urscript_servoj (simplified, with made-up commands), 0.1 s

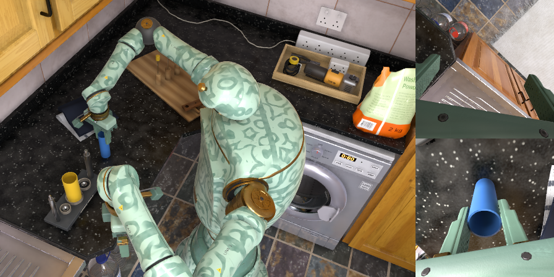R joints 116 48 -126 107 -105 79 -16, 457 -259 96, -1 0 -100, 74 -68 -1, 35. L joints 120 56 -88 120 158 -127 112, 377 239 296, 0 0 -100, 0 100 0, 110. Torso joints 354. Base. Camera 328 776 1256, -16 -65 -75, -99 14 9
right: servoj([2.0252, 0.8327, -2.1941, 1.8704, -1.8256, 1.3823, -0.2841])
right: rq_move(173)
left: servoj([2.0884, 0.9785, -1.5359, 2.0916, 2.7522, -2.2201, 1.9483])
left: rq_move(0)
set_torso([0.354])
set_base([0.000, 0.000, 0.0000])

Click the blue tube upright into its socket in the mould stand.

right: servoj([2.0468, 0.8302, -2.1861, 1.8688, -1.8121, 1.4068, -0.2941])
right: rq_move(255)
left: servoj([2.0886, 0.9794, -1.5358, 2.0923, 2.7523, -2.2202, 1.9482])
set_base([0.000, 0.000, 0.0005])
